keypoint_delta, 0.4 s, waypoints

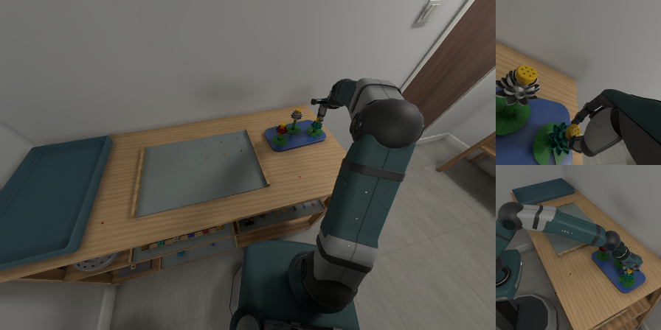R 353 510 673, 0 100 0, 27 0 96, 7, tips 11 31 125, 20 63 126, 7 45 69. Camera 615, 0 80 61, 100 0 0

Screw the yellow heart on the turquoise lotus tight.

R500500500499499495501499503t507498500i495503500m500500499
